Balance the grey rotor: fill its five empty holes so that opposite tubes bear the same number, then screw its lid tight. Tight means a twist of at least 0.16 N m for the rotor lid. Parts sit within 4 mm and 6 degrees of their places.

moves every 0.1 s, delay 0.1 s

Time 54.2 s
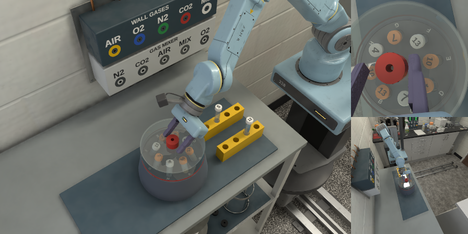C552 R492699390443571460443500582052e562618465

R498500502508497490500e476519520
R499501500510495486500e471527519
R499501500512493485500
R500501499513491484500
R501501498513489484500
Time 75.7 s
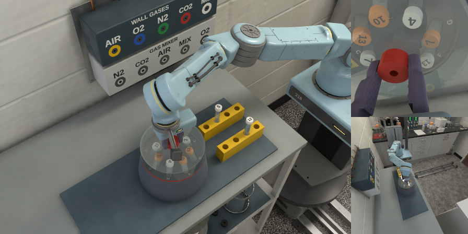C552 R493701385500600500408500461032e546666444

R499499507500554499500
R501499507500555499500e501489509
R502499506500554500500
R504499505500554500500
R505499505500555499500
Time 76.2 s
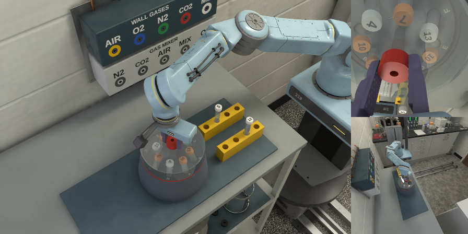C552 R493701389500600500418499558032e547660449

R506499504500554499500
R507499502500554500500e505484505
R507499500500554500500
R507499499500553500500
R507499497500551500500
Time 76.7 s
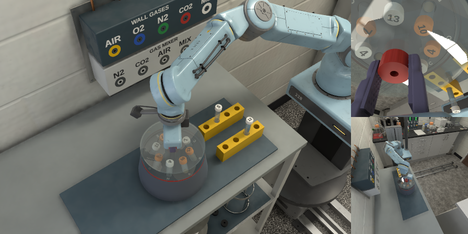C552 R497701390500600500506500600032e549650452

R506499496500548500500e507488497
R505499495500547500500e504494498
R505499495500547500500e501498498
R504499494500544500500e501499497
R502499494500538499500e501501495
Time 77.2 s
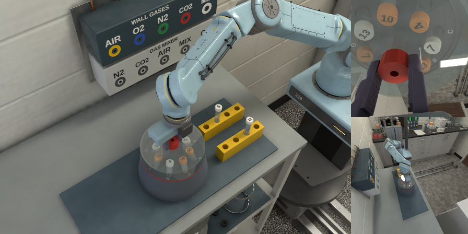C552 R500702389500600500583500556032e552645451

R501499496500524499500e500501496
hold
R500499499500501500500
hold
hold
R500499499500499500510
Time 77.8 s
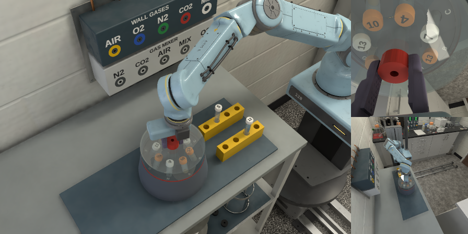C552 R501702388500600500595500530032e553644450

R500499499500499500508
hold
hold
R500499499500499500511
R502500501
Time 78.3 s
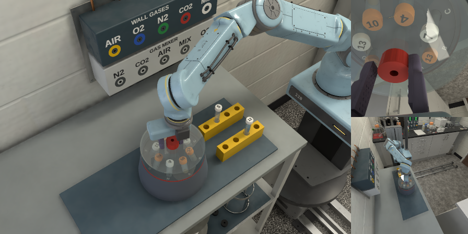C552 R501701388500600500595500530040e553644450

R506500503
R506499505500489500500
R501499506500475500500
R496501507500461500500e492512511
R493501508500451500500e489517512
